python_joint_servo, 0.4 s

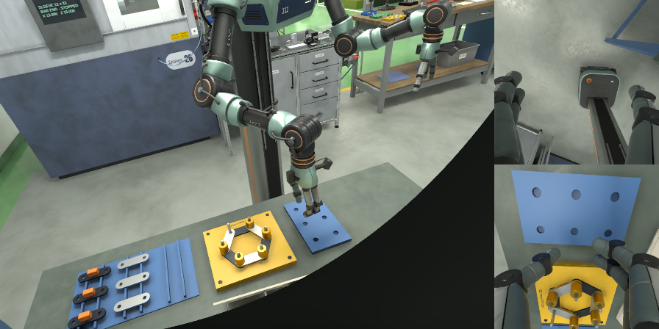R joints -1 34 89 34 -88 26, 411 -438 97, 0 0 -100, 90 -44 0, 39, tips 0 -28 145, 12 27 147, -12 27 147. L joints 18 4 97 4 -115 91, 497 260 210, 0 0 -100, 0 -100 0, 126, tips 0 75 145, 12 -74 147, -12 -74 147. Torso joints 945. Base. Camera 738 -942 680, -59 56 -58, 75 65 -14
right.servo_j([-0.015, 0.592, 1.549, 0.592, -1.541, 0.447])
right.gripper.move(0.039)
right.move_thumb(0.000, -0.028, 0.145)
right.move_index(0.012, 0.027, 0.147)
right.move_middle(-0.012, 0.027, 0.147)
left.servo_j([0.312, 0.075, 1.694, 0.078, -2.006, 1.581])
left.gripper.move(0.126)
left.move_thumb(0.000, 0.075, 0.145)
left.move_index(0.012, -0.074, 0.147)
left.move_middle(-0.012, -0.074, 0.147)
torso.move(0.945)
base.move(0.000, 0.000, 0.000)

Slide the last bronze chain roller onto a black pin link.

right.servo_j([0.181, 0.257, 1.490, 0.254, -1.670, 0.315])
left.servo_j([0.311, 0.075, 1.695, 0.079, -2.006, 1.581])
